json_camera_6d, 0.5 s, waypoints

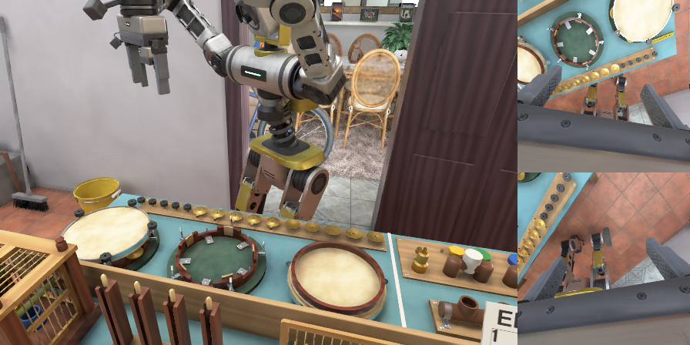R -333 -271 1009, -1 88 48, -66 -37 66, 110. L -219 -182 646, -1 88 48, -65 -37 66, 110. Base. Camera 1398, 0 -88 -48
{"right": {"position": [-0.333, -0.271, 1.009], "rotation": [-0.755, 0.312, -0.576, -0.655, -0.367, 0.660], "gripper": 0.110}, "left": {"position": [-0.219, -0.182, 0.646], "rotation": [-0.756, 0.309, -0.577, -0.655, -0.366, 0.661], "gripper": 0.110}, "base": [0.000, 0.000, 0.000]}

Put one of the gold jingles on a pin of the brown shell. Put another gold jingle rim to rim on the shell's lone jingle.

{"right": {"position": [-0.334, -0.268, 1.008], "rotation": [-0.756, 0.314, -0.575, -0.655, -0.367, 0.660], "gripper": 0.110}, "left": {"position": [-0.218, -0.180, 0.644], "rotation": [-0.756, 0.311, -0.576, -0.655, -0.367, 0.661], "gripper": 0.110}, "base": [0.022, 0.003, 0.228]}
